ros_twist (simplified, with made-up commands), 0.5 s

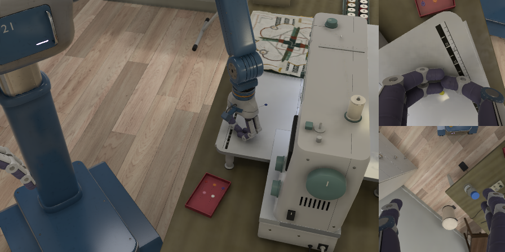R 669 -225 485, 3 0 -100, 0 100 0, 126, tips 0 -75 146, 12 74 147, -12 74 147. L 494 432 96, 1 1 -100, -98 -18 -1, 0, tips 0 8 129, 12 -5 130, -12 -5 131. Camera 1175 -189 1006, -60 40 -69, 57 82 -2

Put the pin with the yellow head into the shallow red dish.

right_twist: {linear: {x: 0.000, y: 0.000, z: 0.000}, angular: {x: 0.00, y: 0.00, z: 0.00}}
right_gripper: {position: 0.126}
right_thumb: {thumb_x: 0.000, thumb_y: 0.000, thumb_z: 0.000}
right_index: {index_x: 0.000, index_y: 0.000, index_z: 0.000}
right_middle: {middle_x: 0.000, middle_y: 0.000, middle_z: 0.000}
left_twist: {linear: {x: 0.015, y: -0.031, z: 0.048}, angular: {x: 0.01, y: -0.01, z: -0.12}}
left_gripper: {position: 0.000}
left_thumb: {thumb_x: 0.000, thumb_y: 0.000, thumb_z: 0.000}
left_index: {index_x: 0.000, index_y: 0.000, index_z: 0.000}
left_middle: {middle_x: 0.000, middle_y: 0.000, middle_z: 0.000}
